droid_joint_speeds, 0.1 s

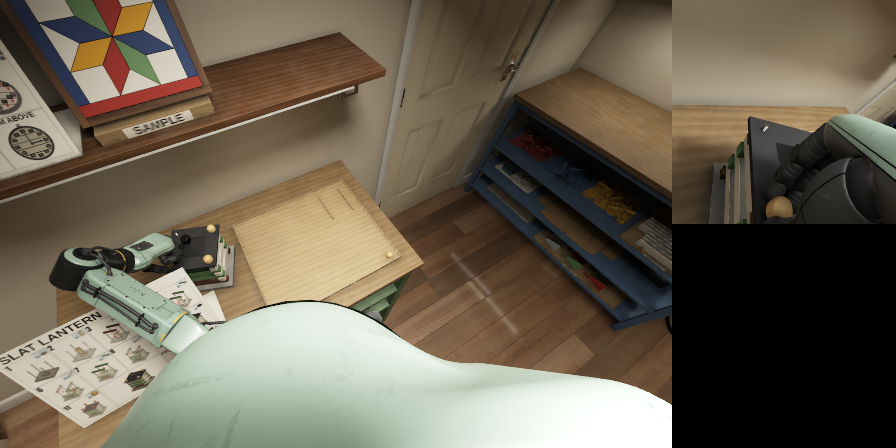R joints -44 29 80 -37 -101 75, 594 327 187, 1 1 -100, 75 -66 0, 14, tips 20 40 148, 31 73 150, 8 73 150, -13 52 67. Torso joints 818. Base. Camera 97 -23 936, 52 -18 -83, -33 -95 0

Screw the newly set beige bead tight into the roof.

[0.04, 0.58, -0.99, 0.13, -0.62, 1.51, 1.00, 0.000, 0.000, 0.000, 0.000, 0.000, 0.000, 0.000, 0.000, 0.000, 0.000, 0.000, 0.000, 0.000, 0.000, 0.000, 0.00]
